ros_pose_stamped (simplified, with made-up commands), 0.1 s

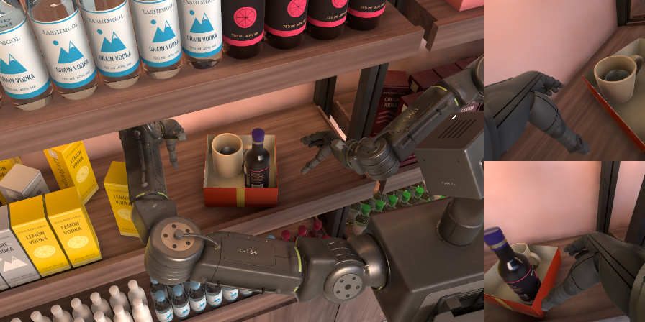R 396 156 155, 26 70 -67, 94 -34 0, 81, tips 12 -9 104, 17 86 105, 4 88 106, -11 88 103, -23 86 87. L 514 443 133, -4 -22 -98, -96 29 -3, 81, tips 13 15 101, 17 -94 102, 3 -93 103, -11 -94 100, -24 -92 83. Camera -334 500 1034, 64 -17 -75, -25 -97 0
right_pose: {position: {x: 0.3964, y: 0.1563, z: 0.1546}, orientation: {x: -0.747, y: -0.525, z: -0.335, w: 0.233}}
right_gripper: {position: 0.0806}
right_thumb: {thumb_x: 0.0124, thumb_y: -0.0091, thumb_z: 0.1037}
right_index: {index_x: 0.0171, index_y: 0.0859, index_z: 0.1053}
right_middle: {middle_x: 0.0036, middle_y: 0.0880, middle_z: 0.1056}
right_ring: {ring_x: -0.0109, ring_y: 0.0879, ring_z: 0.1025}
right_little: {little_x: -0.0233, little_y: 0.0863, little_z: 0.0866}
left_pose: {position: {x: 0.5142, y: 0.4432, z: 0.1331}, orientation: {x: 0.592, y: -0.798, z: 0.078, w: 0.080}}
left_gripper: {position: 0.0806}
left_thumb: {thumb_x: 0.0129, thumb_y: 0.0150, thumb_z: 0.1011}
left_index: {index_x: 0.0173, index_y: -0.0936, index_z: 0.1023}
left_middle: {middle_x: 0.0030, middle_y: -0.0932, middle_z: 0.1034}
left_ring: {ring_x: -0.0109, ring_y: -0.0938, ring_z: 0.0998}
left_little: {little_x: -0.0240, little_y: -0.0921, little_z: 0.0829}

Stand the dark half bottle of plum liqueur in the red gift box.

finished: true
